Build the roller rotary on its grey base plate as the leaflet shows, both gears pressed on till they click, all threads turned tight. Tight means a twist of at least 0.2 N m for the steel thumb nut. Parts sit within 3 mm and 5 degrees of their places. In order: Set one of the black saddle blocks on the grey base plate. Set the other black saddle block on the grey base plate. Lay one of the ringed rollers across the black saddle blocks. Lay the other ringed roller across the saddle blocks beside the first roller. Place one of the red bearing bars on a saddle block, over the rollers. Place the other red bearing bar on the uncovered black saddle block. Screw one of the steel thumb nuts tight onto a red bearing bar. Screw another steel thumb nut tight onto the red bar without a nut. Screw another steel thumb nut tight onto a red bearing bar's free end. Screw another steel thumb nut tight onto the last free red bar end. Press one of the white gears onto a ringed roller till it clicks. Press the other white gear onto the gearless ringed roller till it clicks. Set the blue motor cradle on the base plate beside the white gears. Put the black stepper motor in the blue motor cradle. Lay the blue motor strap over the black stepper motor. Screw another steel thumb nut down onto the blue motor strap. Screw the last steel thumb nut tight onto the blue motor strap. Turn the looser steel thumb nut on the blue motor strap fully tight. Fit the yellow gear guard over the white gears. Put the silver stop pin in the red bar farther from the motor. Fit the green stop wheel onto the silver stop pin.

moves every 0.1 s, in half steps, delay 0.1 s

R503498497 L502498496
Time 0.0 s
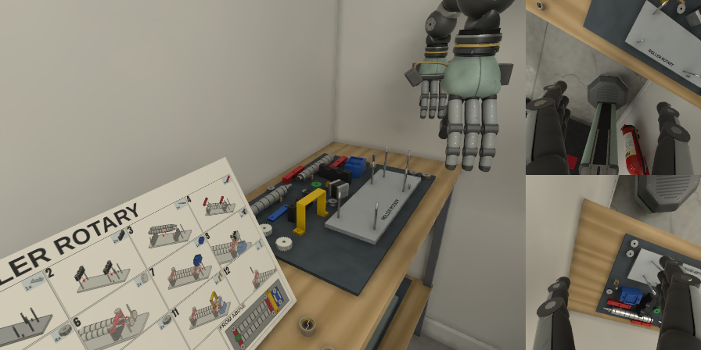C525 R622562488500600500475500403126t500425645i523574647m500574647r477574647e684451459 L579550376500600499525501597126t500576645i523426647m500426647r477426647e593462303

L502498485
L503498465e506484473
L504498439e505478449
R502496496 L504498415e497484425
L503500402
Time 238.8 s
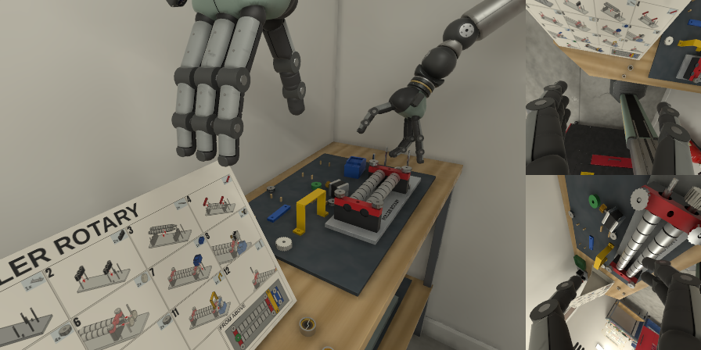C525 R567569436438576481579559482084t500444646i523546647m500546647r477603629e673473453 L497519321500600499556500583126t500576645i523426647m500426646r477426646e495427250

R426496443548488497500t500509499i500489500m500488500e401524541
R424498444550488493500t500510500i500489500m500489500e368526543
R427500441549488491500t500510500i500495500m500495500
R429498442547488490500t500510500i500495500m500496500
R432498446543488489500t500510500e314530501
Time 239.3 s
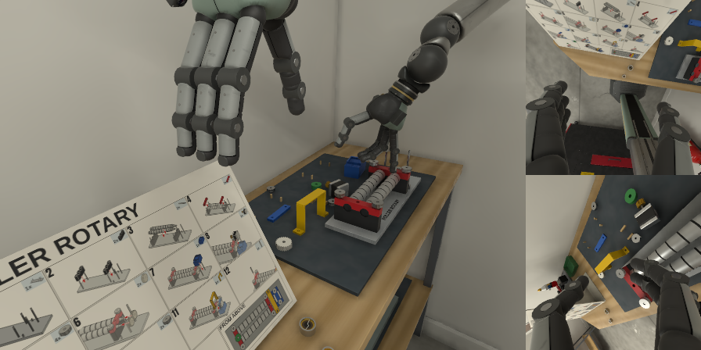C525 R549569424443582506581556514059t500455645i523533647m500532647r477603629e647478462 L497519321500600499556501583126t500576645i523426647m500426646r477426646e495427250

R434498450541488488500t500511500
R439498453537490486500t500505499i500494499m500495499r500499501
R438496454536490485500t500516496i500486496m500486496r500495504
R440498455533492486500t500502500i500501500m500500499r500500501e313498405
R445498455530494487500t500501501i500504501m500504501r500501499e321452389
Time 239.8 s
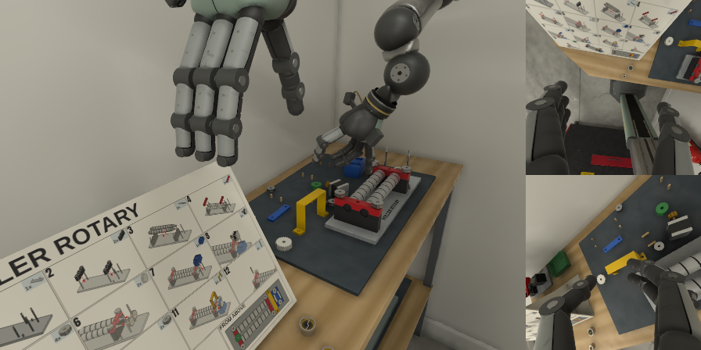C525 R531569411450581529583536542041t500468644i523526646m500526646r477602630e595484454 L496519321500600499556500583126t500576645i523426647m500426646r477426646e495427250

R449498460528494486500e344422377
R445498460530494483500e368428362
R438500452529494482500t500499500e391442355
R439500450526494482500e418458360
R448498457519494486500e446466383
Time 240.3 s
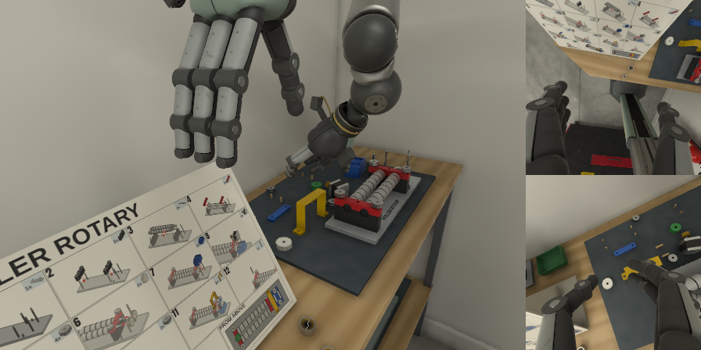C525 R515569400458577548583512554043t500469645i523529647m500530647r477602629e556469420 L496519321500600499556500583126t500576645i523426647m500426646r477426646e495427250

R465498469512496491500e467480415
R477498480507498495500e483488445
R489498491504498497500e490496469
hold
R503500499
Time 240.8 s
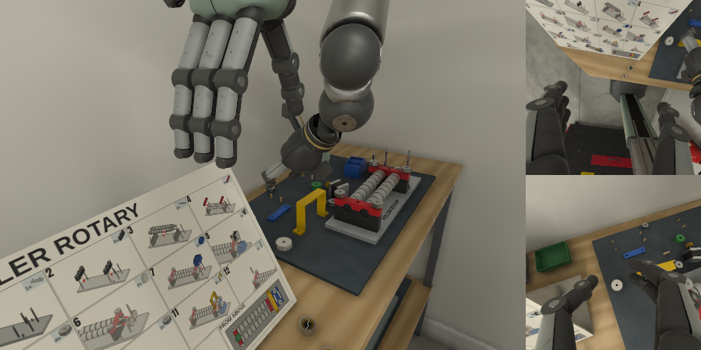C525 R505568393463574556582498557044t500468645i523529647m500530647r477602629e548463399 L496519321500600500556500583126t500576645i523426647m500426646r477426646e495427250

hold
hold
hold
R506498501
R507500504
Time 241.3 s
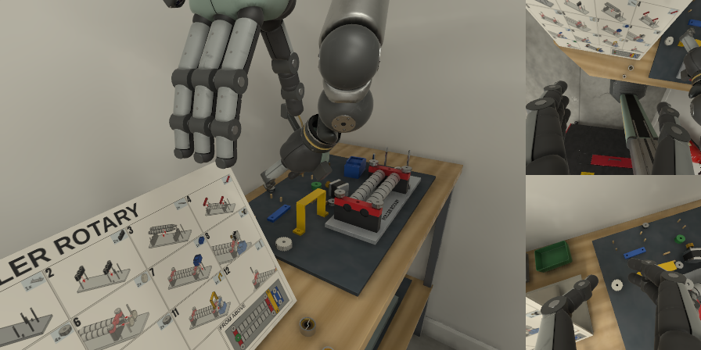C525 R505569392463574556582498558044t500468645i523529647m500530647r477602629e548463399 L496519320500600500556500583126t500576645i523426647m500426646r477426646e495427250

hold
hold
hold
L503500499
R504504500e500508500 L504506500e499510502
R503518502e500520500 L504518500e499522502
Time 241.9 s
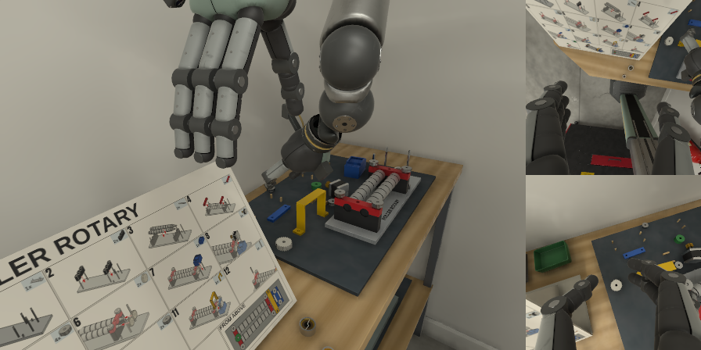C525 R505569393462574556582498558044t500468645i523529647m500530647r477602629e548463399 L496519321500600500556500583126t500576645i523426647m500426646r477426646e495427250

R503532502e500534500 L503530502e499536502
R502542501e500546500 L502542501e499544502
R503554499e498556499 L504554500e496552503
R503552499e499554497 L504552500e495550504
R504546500e500548500 L504546500e496546503
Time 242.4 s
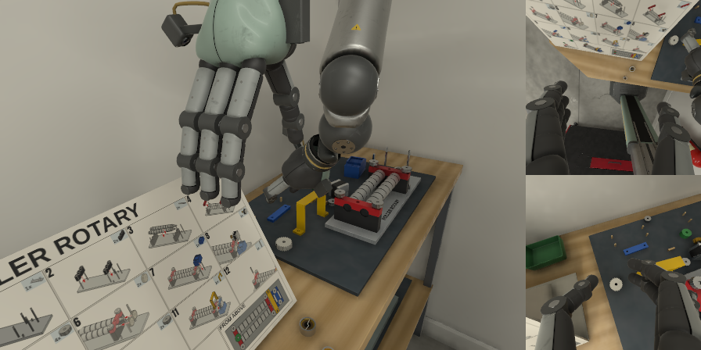C525 R505579393463574556582498557044t500468645i523529647m500530647r477602629e548473399 L496529321500600500556500583126t500576645i523426647m500426646r477426646e495437250

R503536502e500540500 L504536500e499540502
R503536502e500540500 L504536500e499540502
R503536499e500540500 L503536502e499540502
R503538499e500542500 L502540501e499542502
R502540501e500544500 L502540501e499544502
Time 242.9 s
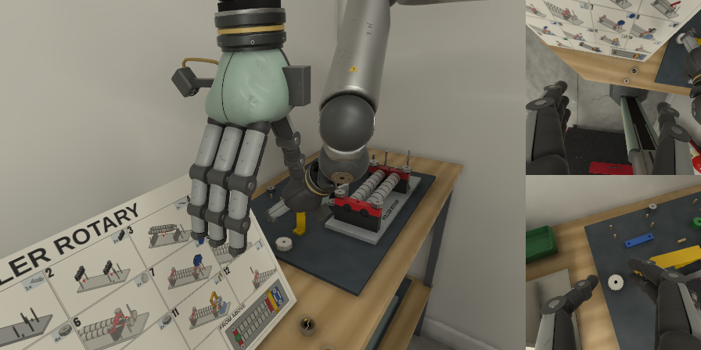C525 R505592393462574556582498557044t500468645i523529647m500530647r477602629e548487399 L497542321500600500556500583126t500576645i523426647m500426646r477426646e494450250

R503542502e500546500 L504542500e499544502
R503540502e500542500 L504538500e499542502
R504532500e501536503 L504530500e500538500
R503520499e501528503 L503520502e503530499
hold
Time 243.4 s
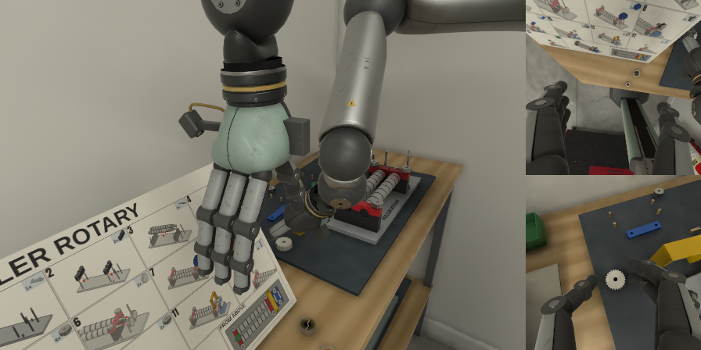C525 R505602393463574556582498558044t500468645i523529647m500530647r477602629e548497399 L497552321500600500556500583126t500576645i523426647m500426646r477426646e495461250

hold
hold
hold
L503500499
R503504502
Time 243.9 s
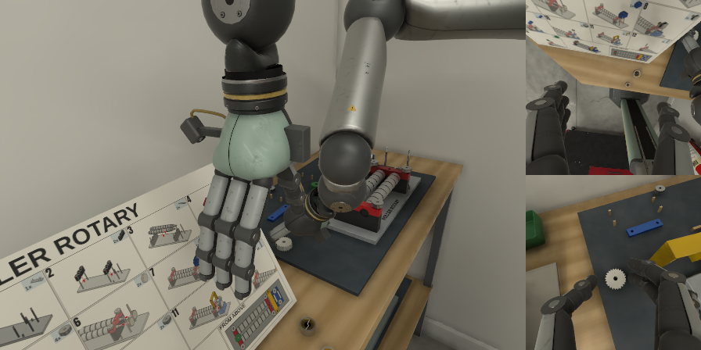C525 R505602393462574556582498558044t500468645i523529647m500530647r477602629e548497399 L496553321500600500556500583126t500576645i523426647m500426646r477426646e495461250

R502518505501502498500
R502532508
R502536508
R502528508
R503514504500500500500
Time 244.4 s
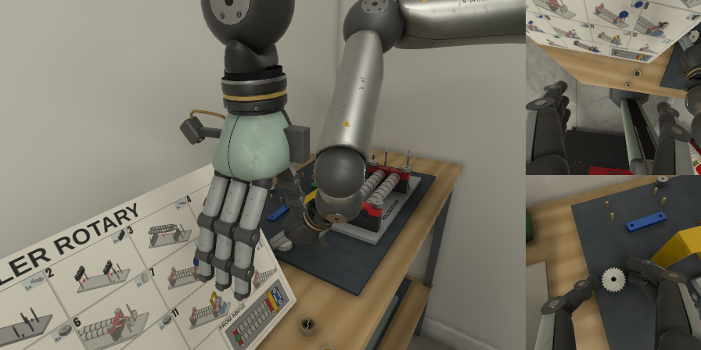C525 R505609394464574556582497557044t500468645i523529647m500530647r477602629e548501398 L496553320500600500556500583126t500576645i523426647m500426646r477426646e495461250

hold
hold
Rt500502500i500497500m500497500
Rt500506500i500494500m500494500
Rt500509500m500490500
Rt500511500i500494500m500495500
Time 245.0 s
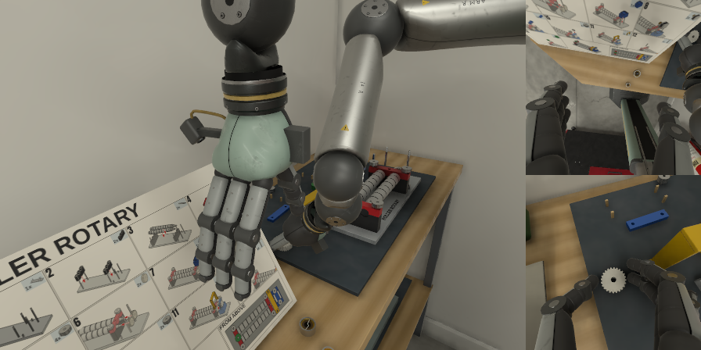C525 R505610395463574556582497557041t500469645i523527647m500527647r477602629e548503398 L496553320500600500556500583126t500576645i523426647m500426646r477426646e495461250

Rt500505500i500494500m500494500
R505502503499502497500t500502499i500499499m500498499
Rt500508497i500495498m500492497r500497502
Rt500515495i500492497m500488496r500495504
R505500503t500519494i500489497m500487496r500494505
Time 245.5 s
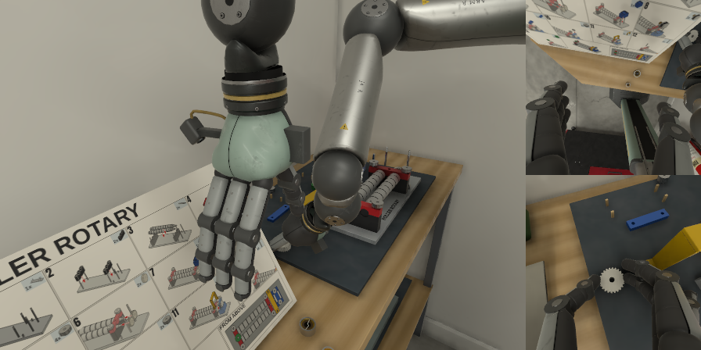C525 R505610394464575556583497556031t500472645i523519646m500521646r477601630e548503399 L497553320500600500556500583126t500576645i523426647m500426646r477426646e495461250

R505490503m500487496r500494505
R504478500i500494498m500484495r500494505
R503472499t500511497i500499500r500493505
R503474499t500505499i500504502m500486496r500493504
Rt500504499i500506502r500493504
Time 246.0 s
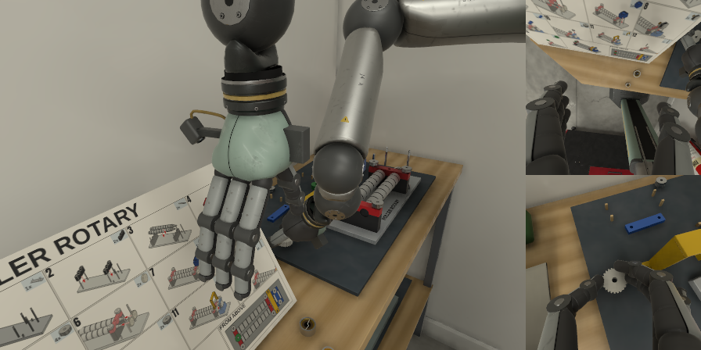C525 R505606395465575556583497556029t500477644i523510643m500524647r477593637e548500399 L496553321500600499556500583126t500576645i523426647m500426646r477426646e495461250

R502494501r500493504
Rm500487497r500494504
Ri500501500m500488497r500494503
Rm500489497r500493503
hold
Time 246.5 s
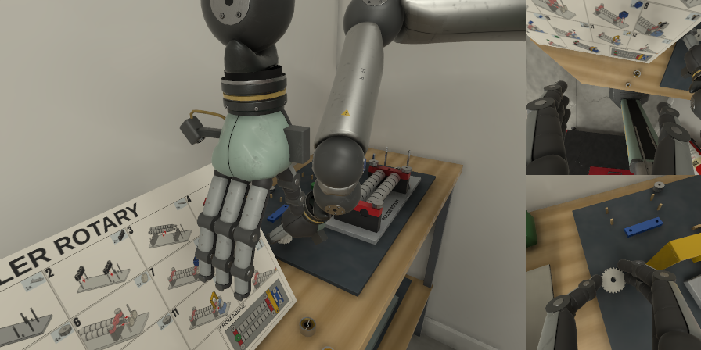C525 R505605395465575556583497556030t500475645i523515645m500523647r477582643e548499400 L496553321500600500556500583126t500576645i523426647m500426646r477426646e495461250

R504494500 L504494500
R504482500e499484497 L503482502e499486502
R502468501e499470497 L503468502e499470502
R503456499e500460500 L504456500e499460502
R504452500e501458503 L504450500e500458500
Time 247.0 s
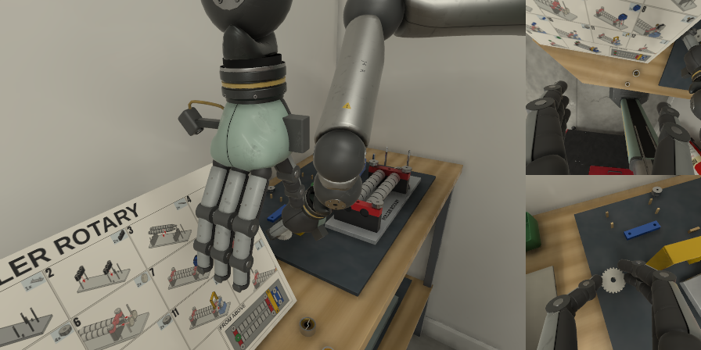C525 R505601395465575556583497556030t500475645i523515645m500523647r477578644e548495400 L496549321500600500556500583126t500576645i523426647m500426646r477426646e495458250

R504454500e501458503 L503452499e499460502
R503456499e500460500 L503456499e499460502
R502456501e500460500 L503458502e499460502
R502460501e500464500 L503462502e498464503
R504466500e500468500 L503464502e496466503
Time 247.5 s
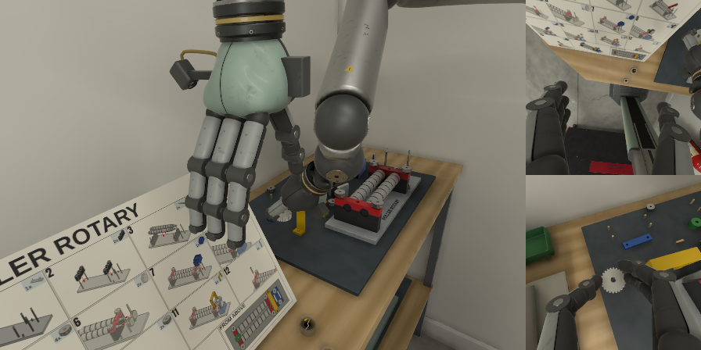C525 R505588395465575556583497556030t500475645i523515645m500523647r477578644e548481400 L496536321500600500556500583126t500576645i523426647m500426646r477426646e495444249

R504464500e498466499 L504462500e496464503
R502458501e500460500 L504458500e499460502
R502460501e500462500 L503460499e499462502
R504460500e500464500 L503460499e499462502
R504460500e500462500 L503458502e498462503
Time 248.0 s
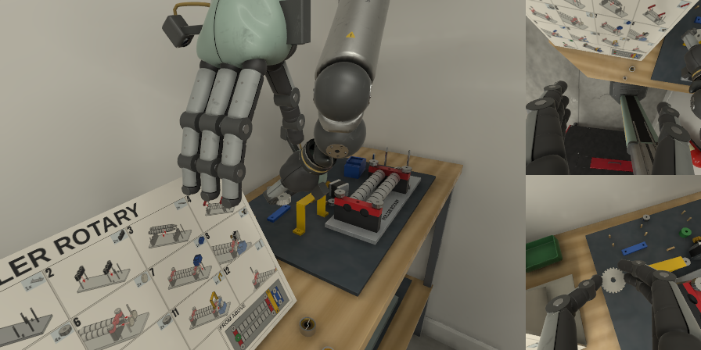C525 R505578395465575556583497556030t500475645i523515645m500523647r477578644e548471400 L496526320500600500556500583126t500576645i523426647m500426646r477426646e495434249

R503462499e500466500 L503462502e498464503
R502472501e499474497 L504474500e495468504
L504486500e495482504
Le496494503
hold
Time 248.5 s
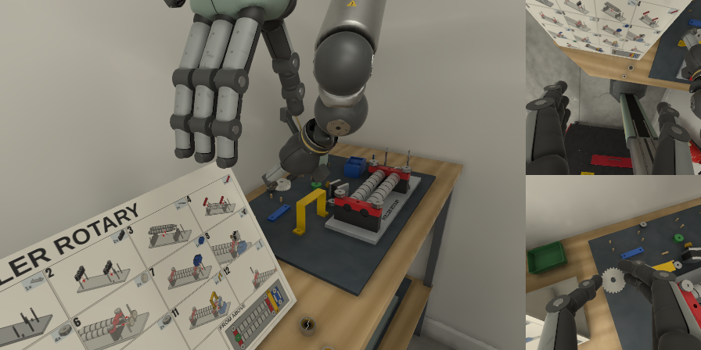C525 R505571395465575556583497556030t500475645i523515645m500523647r477578644e548465399 L497519321500600499556500583126t500576645i523426647m500426646r477426646e495427250

hold
R504496500
B500499500
B499491503
L503498502 B497477507
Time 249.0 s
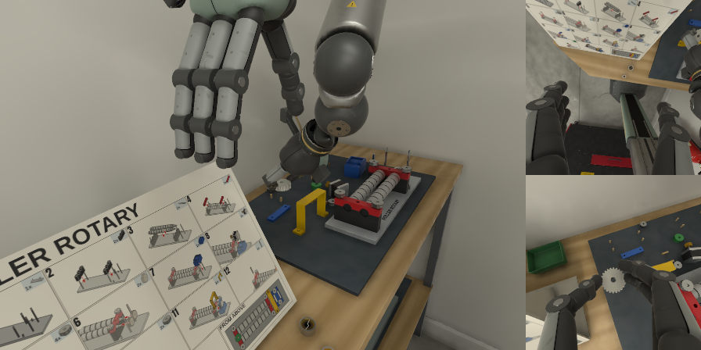C525 R505571395465575556583496556030t500475645i523515645m500523647r477578644e549465400 L497519321500600500556500583126t500576645i523426647m500426646r477426646e496427251

B494464511
B494461512
B495467510
B497482505
hold
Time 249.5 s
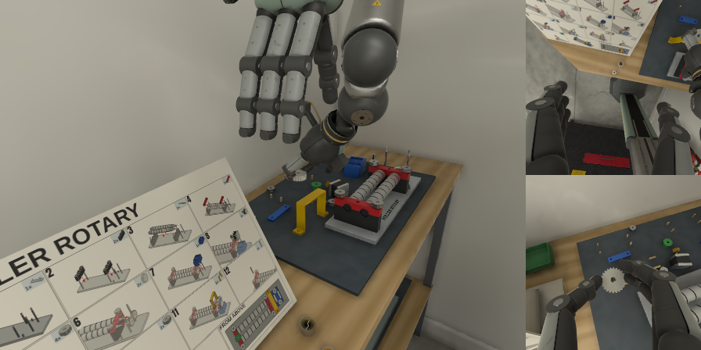C525 R516571406462575554581498559030t500475645i523515645m500523647r477578644e557465411 L511518332499600499553501585126t500576645i523426647m500426646r477426646e509427259

hold
hold
hold
hold
hold
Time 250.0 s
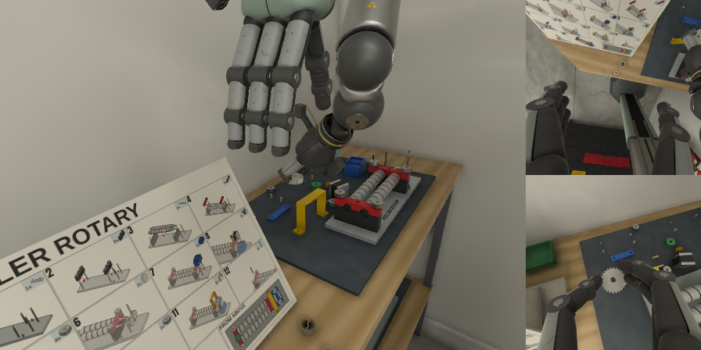C525 R513571402463575555580496559030t500475645i523515645m500523647r477578644e556465409 L506520327501600500552500585126t500576645i523426647m500426646r477426646e509427258

hold
Rt500506499m500488496r500499501
hold
R499498497 L499500495
R514498511493502503500
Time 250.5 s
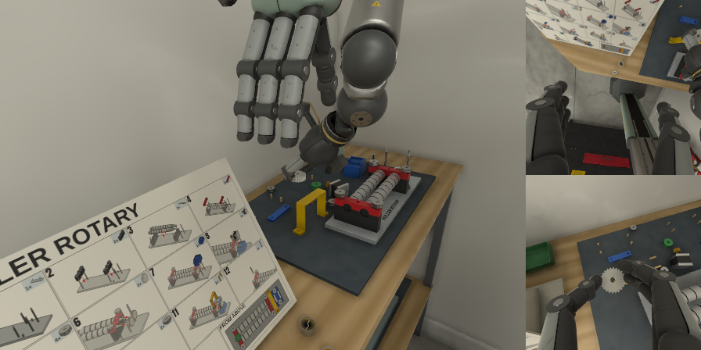C525 R514571404463575555581497559030t500474645i523515645m500522647r477578645e557465410 L508519329500600500553500585126t500576645i523426647m500426646r477426646e509427259

R533498530484506507500
R553498551468514511500
R568498562454520514500
R571496564447524514500t500509498i500499500m500488497
R567496559446524512500t500511497i500497499m500487496e616470652
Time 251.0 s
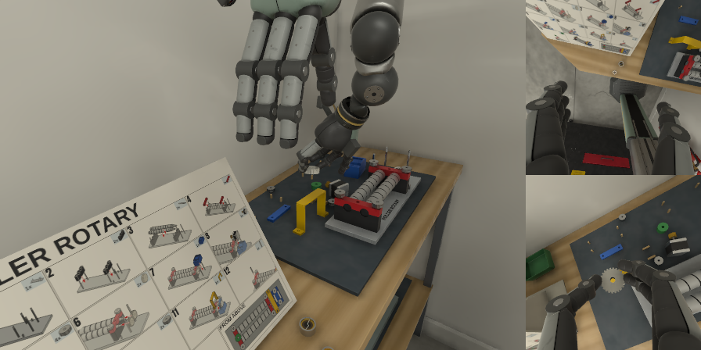C525 R527572415461585535587521544030t500474645i523515645m500522647r477577645e571459441 L508519330500600499553500585126t500576645i523426647m500426646r477426646e509427259

R562494556445526509500t500513496i500496499m500485495
R560496551443528505500t500514495i500495498m500483494
R561498553441530501500t500516494i500495498m500481493 L508498507
R562498556440532499500 L519498526
R560498555440532494500t500515495i500497499m500480493e676548560 L531498549500502500500
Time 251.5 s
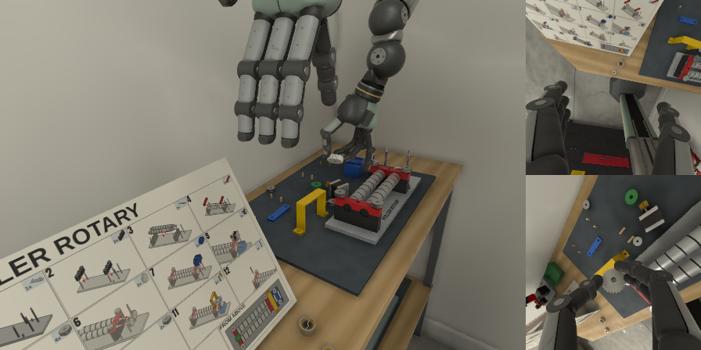C525 R541571427462592502592538508029t500476644i523510643m500523647r477577645e604458469 L509519331500600500553500585126t500576645i523426647m500426646r477426646e509427259

R559500557439532489500e664560539 L542498573501502498500
R561502558439532484500e626544516 L551498589504502498500
R557500556441530481500t500513497i500501501m500481494 L557498595504502498500
R557500553442530476500t500507498i500505502m500485495 L556498597505502496500
R559502550444528473500t500508498i500504502m500484495 L557500595505502496500e502488602
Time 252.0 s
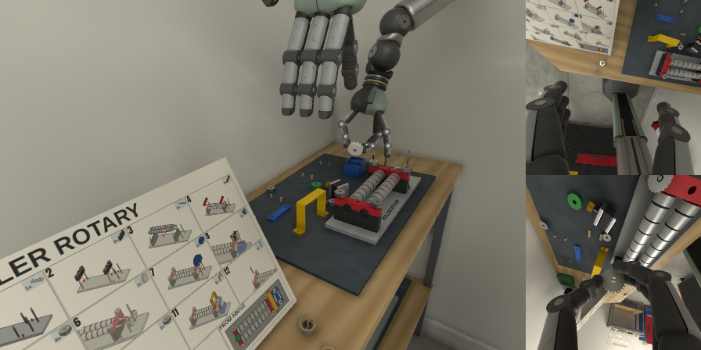C525 R557571441468587462591518463029t500476645i523508643m500523647r477577645e642468477 L521519353502600501554498584126t500576645i523426647m500426646r477426646e506422280

R561502549444526468500t500508498i500504501m500485495 L557500595505504496500e507490600
R562502552446524465500t500506498i500504501m500487496 L557498595507504497500e511496598
R566508554447522461500t500507498i500502501m500486496 L556500597507504497500
R569512556449518457500t500509498i500499500m500485496 L555504594507504497500
R567522555453514458500t500511497m500484495 L552514592505502496500
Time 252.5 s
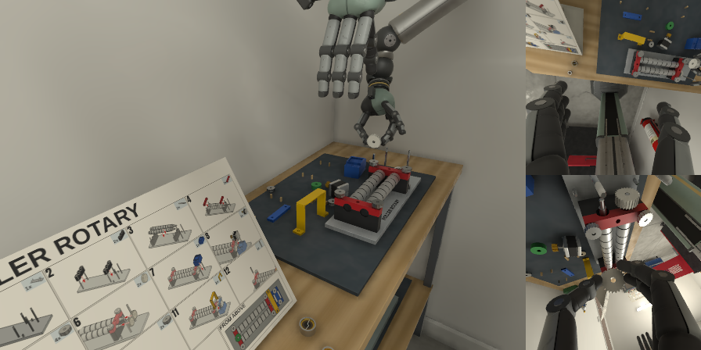C525 R574572456480567429577466446030t500475645i523514645m500523647r477577645e644472477 L536519380505600505557493582126t500576645i523426647m500426646r477426646e508420307

R562538552458512461500t500513496i500496498m500483494 L553526590506502494500
R546544540471508471500t500515495i500496498m500482494 L550544584508504495500
R522542518t500516494i500496498m500480493 L545562576507504497500e524542587
R507530500t500514496i500499500m500482494 L539576563507502497500
R504514493t500512497i500501501 L532588547507502497500
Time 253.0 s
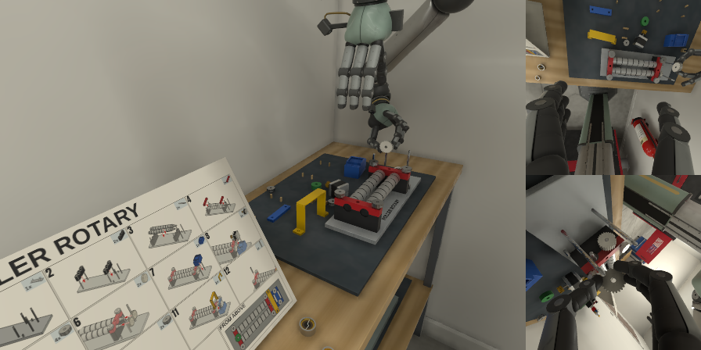C525 R586583467489550414560434454029t500476645i523509643m500523647r477577645e622485473 L549531404509599509559488580126t500576645i523426647m500426646r477426646e514428332

R504502493500500500500t500506499i500505502m500486496r500499500 L524600533507502497500
Ri500505502m500487496 L514608523505502499500
Rr500501500 L508612517505502499500
Rr500501500 L510610515505502499500
R499496497 L511606513505502499500
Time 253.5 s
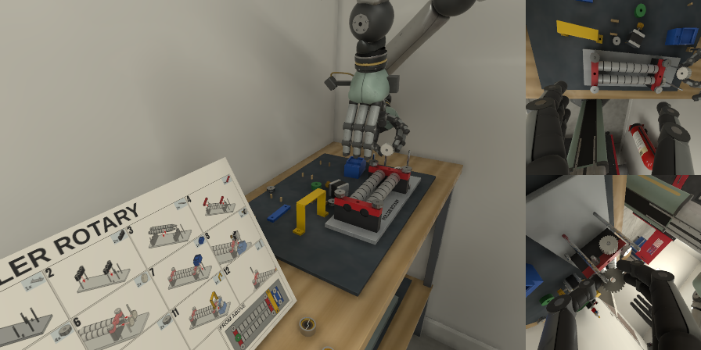C525 R586584466489550414560434454030t500475645i523514645m500522647r477578645e621487473 L555563414512598513560482578126t500576645i523426647m500426646r477426646e516452347

L510602511
L508590507503502499500
L503564502
L499538497
L499514495
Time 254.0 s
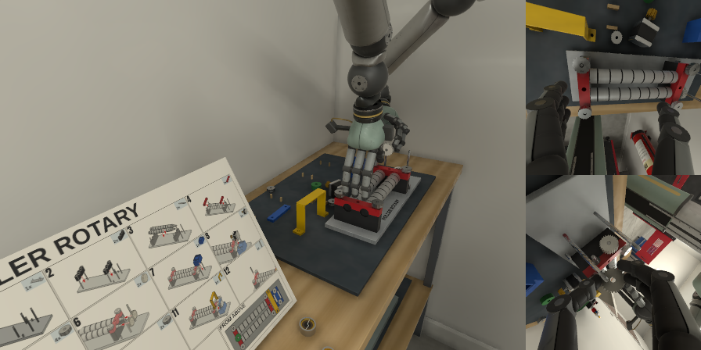C525 R586584466489550414560435454030t500475645i523514645m500522647r477578645e621487473 L557584416513598515561480577126t500576645i523426647m500426646r477426646e519467352

hold
hold
hold
L501498498
hold
R500498496
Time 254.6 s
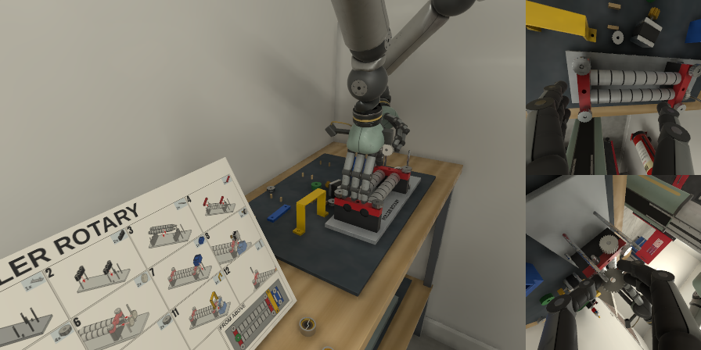C525 R586584466489550414560434454030t500475645i523514645m500522647r477578645e621487473 L557584416513598515561480577126t500576645i523426647m500426646r477426646e519467352

hold
R499496495
R500496496
hold
R502500497
R506512494
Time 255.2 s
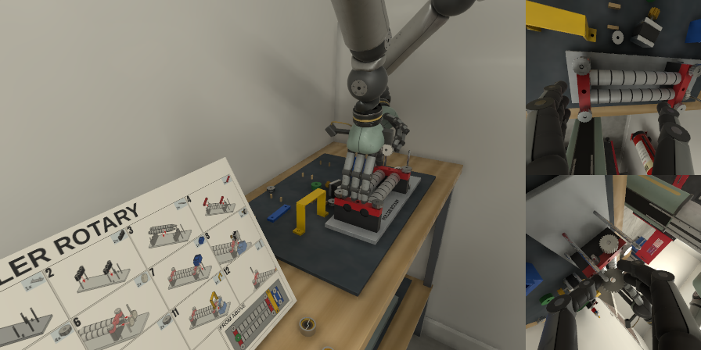C525 R586584466489550414560435454030t500475645i523514645m500522647r477578645e621487473 L557584416513598515561480577126t500576645i523426647m500426646r477426646e519467352

R507530492501498503500e482538484
R506544494
R503552495
R501550494
R501538494
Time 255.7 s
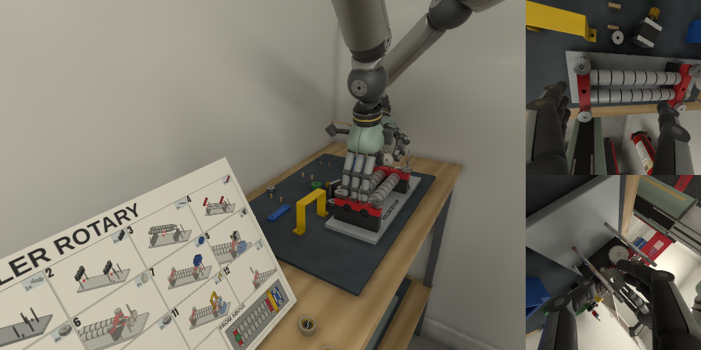C525 R587593466489550414561435455030t500475645i523514645m500522647r477578645e618496469 L557584416513598515561480577126t500576645i523426647m500426646r477426646e519467352

R502520497
R502504497
hold
hold
R499496497499498502500 L502508501
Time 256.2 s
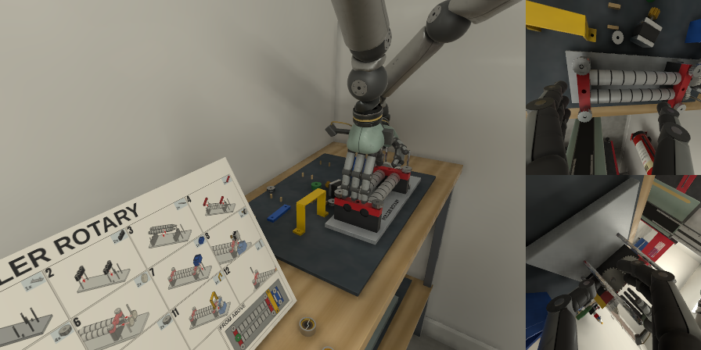C525 R587599466489550414561435455030t500475645i523514645m500522647r477578645e616502466 L557584416513598515561480577126t500576645i523426647m500426646r477426646e519467352

R496496495499496502500 L502520504501498503500
R497498493 L502530504e507542504
R497496493 L502532501
R498496492500500500500 L499532497e502542497
R496496491 L502528497e501544494
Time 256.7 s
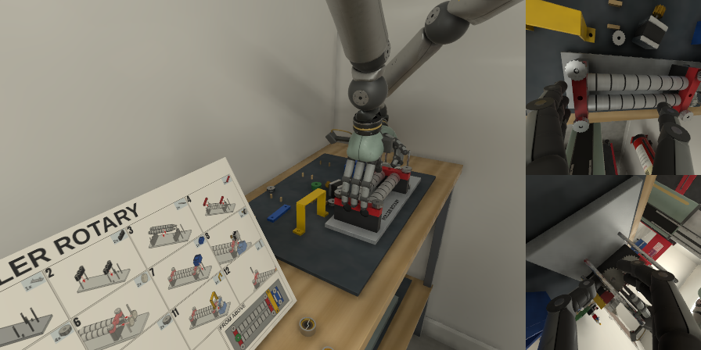C525 R586599465490549413563435456030t500475645i523514645m500522647r477578645e615503465 L557590417512598515561481577126t500576645i523426647m500426646r477426646e520474353

R499498490 L501520498e501536494
R498498492 L503510499e504526500
R498496492 L503502502500500500500e502518497
R498496492 L505498503e504516500
hold
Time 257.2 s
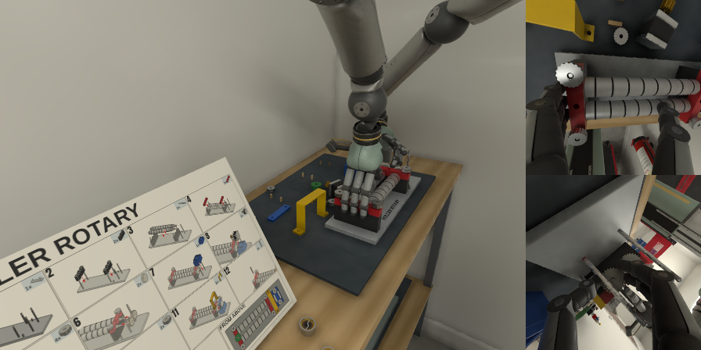C525 R585599464490549413563435456030t500475645i523514645m500522647r477578645e615502465 L558595418512598515561481577126t500576645i523426647m500426646r477426646e520483351

hold
hold
hold
hold
L503498499
hold
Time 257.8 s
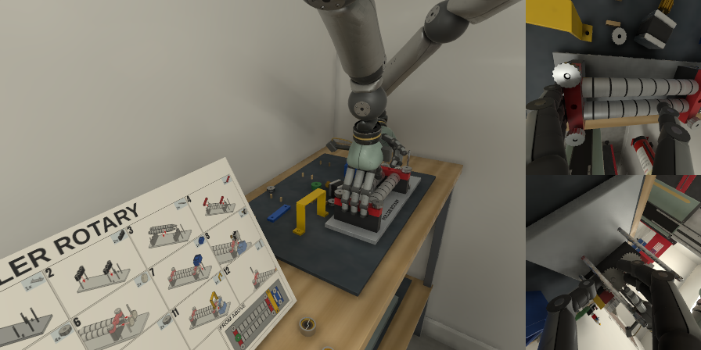C525 R585599464490549413563435456030t500475645i523514645m500522647r477578645e615502465 L558595418512598515561481577126t500576645i523426647m500426646r477426646e521483351

hold
hold
R499498495
R498498492 Lm500500501
R496496491
R498496492t500506499m500491498 Lr500500501
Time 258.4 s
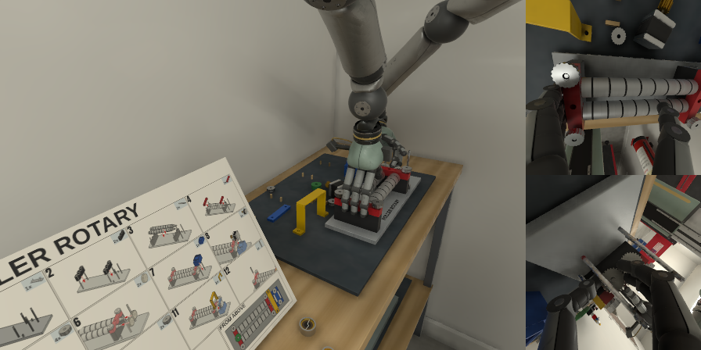C525 R584599463490549413563435456030t500475645i523514645m500522647r477578645e615502465 L558595418512598515561481577126t500576645i523426646m500425646r477426646e521483351

Rt500502499m500497499 Lm500501500
Rt500499500m500501500
Ri500501500 Lm500502500
Rt500499500i500502500m500501500 Lr500502500
Rt500499500
Rt500497500i500504500m500503500 Lr500502500
Rt500494500i500509501m500505500r500508496
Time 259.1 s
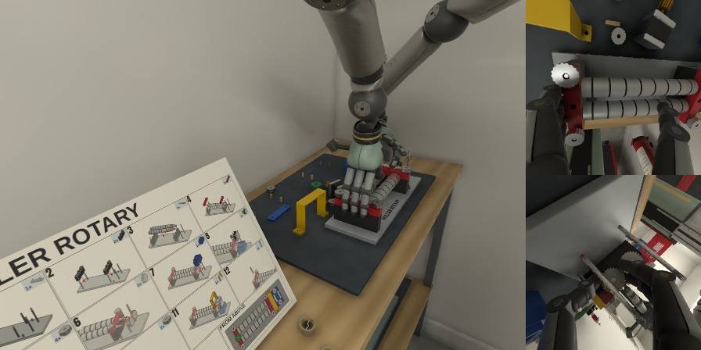C525 R584599463490549413563435456034t500473646i523516645m500525647r477578645e615502465 L558595418512598515561481577126t500576645i523426646m500426646r477426646e521483351

Rt500495499i500511501r500516491
Rt500498499i500509501m500503499r500517490 Li500501501
Ri500506501r500515490
Rt500501500r500511492
Rm500501500r500508494
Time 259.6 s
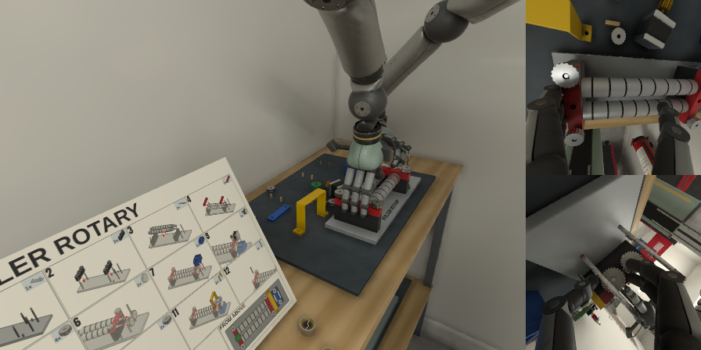C525 R584599463490549413563435456042t500469645i523527646m500528646r477596634e615502465 L558595418512598515561481577126t500576645i523425647m500426646r477426646e521483351

R506496501i500501500 Li500502500
R511496509 Lm500502501
R514496511 Li500502500
R513496510m500500501r500501499 Lr500501501
R509496505
